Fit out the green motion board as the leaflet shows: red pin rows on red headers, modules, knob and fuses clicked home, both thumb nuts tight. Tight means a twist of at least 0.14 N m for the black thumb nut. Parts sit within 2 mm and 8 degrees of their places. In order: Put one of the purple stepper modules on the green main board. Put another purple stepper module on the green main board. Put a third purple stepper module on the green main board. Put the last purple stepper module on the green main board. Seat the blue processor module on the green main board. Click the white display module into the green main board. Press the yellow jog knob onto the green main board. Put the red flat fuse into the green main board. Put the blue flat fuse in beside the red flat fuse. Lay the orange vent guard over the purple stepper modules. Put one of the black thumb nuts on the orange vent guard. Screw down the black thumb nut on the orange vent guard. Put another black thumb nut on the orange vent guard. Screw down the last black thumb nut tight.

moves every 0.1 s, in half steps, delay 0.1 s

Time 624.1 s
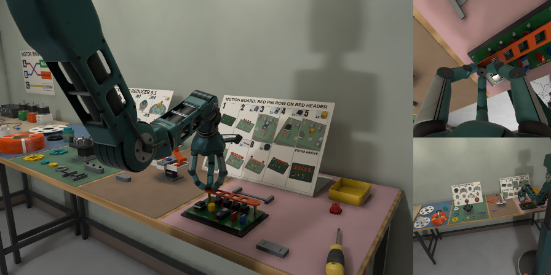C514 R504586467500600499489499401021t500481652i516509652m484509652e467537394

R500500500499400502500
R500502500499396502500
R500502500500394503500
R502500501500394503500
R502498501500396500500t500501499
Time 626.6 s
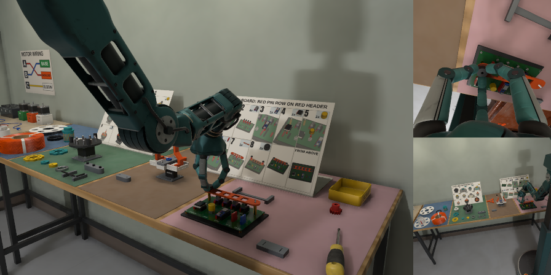C514 R504587467500600499558500419016t500483651i515508652m486508652e475532400

R498498499500586500500
R500500500500580500500
R501498498500574500500
R500498497501566498500t500508496i489493494m512493493
R500498500501540498500t500503499i496498498m504498498
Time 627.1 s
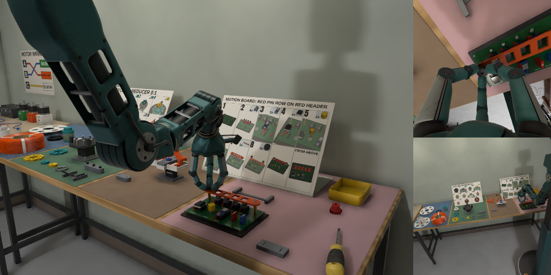C514 R504587467499600500484500401016t500483652i514508652m486508652e467537394

R500498500500510500500t500499500i501500500m499500500
R500496497498470499500t500499500i501501500
R500494497498436499500t500498500i501501500m499501500
R500496500499416502500i501501500
R500500500499406502500t500499499m499501500
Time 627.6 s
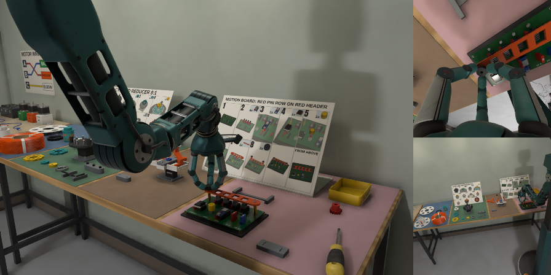C514 R504586466501600500489500401021t500480652i516509652m485509652e467537394

R500500500500400500500
R500500500500396500500
R502500501499394502500t500501500i501500500m499501500
R502500501499394502500
R502500501499398502500
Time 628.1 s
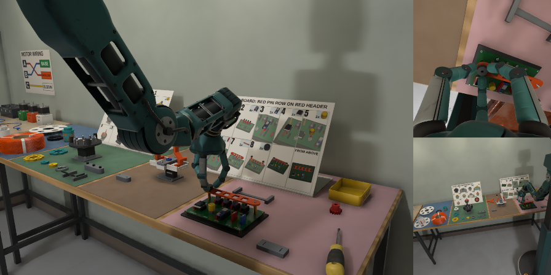C514 R504586466501600500574499433023t500480651i517510652m483510652e477530402

R502500501499402502500t500499501m499501500
R500500500500410500500i501501500
R500502500500422500500t500501501i498499500m502499500
R499502502499452502500t500504500i496498500m504498500
R499502502499486502500t500505500
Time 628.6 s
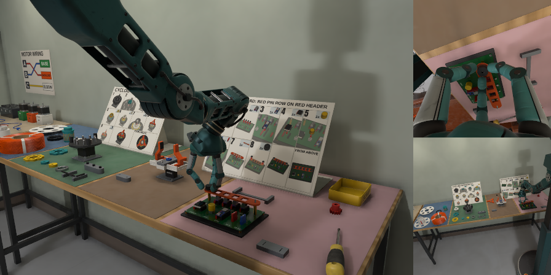C514 R504586466500600500599500513024t500480652i518510652m482510652e484516415

R500502500500524500500t500502500i499500500m501499500
R501502498500554500500t500503498i495497497m505497497
R501502498500572500500t500507496i491495495m510494495
R500500500501580498500t500511494i485492492m514492492
R500500500501586498500t500513494i484491491m515491491
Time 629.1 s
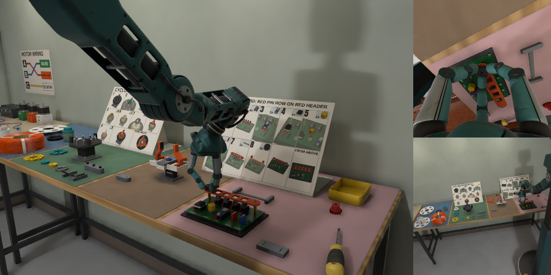C514 R504587467500600499599500487018t500483652i515509652m486508652e483520412

R500500500502588501500t500512494
R500498497502590501500
R500498497501592498500
R498498499501592498500
R498498499501590498500
